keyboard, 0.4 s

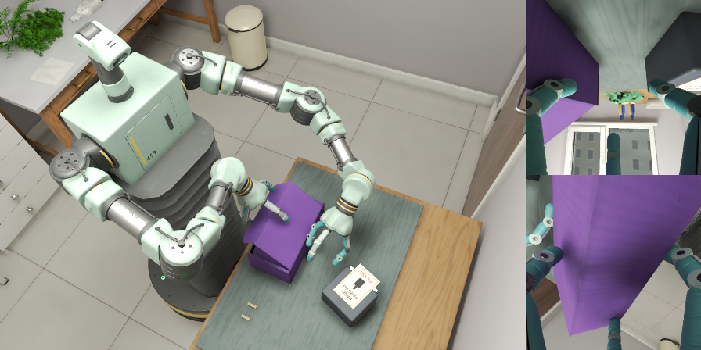R -102 1163 635, 38 92 0, -72 30 62, 127, tips 0 -72 147, 62 32 147, -62 38 147. L 42 1192 497, -51 64 -57, 86 38 -34, 94, tips 0 55 147, 48 -29 147, -48 -27 147. Base. Camera 1314, -9 83 55, 99 10 0

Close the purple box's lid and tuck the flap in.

R> d16 s6 i4 q2 j2 x15 index 0 4 0 middle 1 -2 0 L> d2 z5
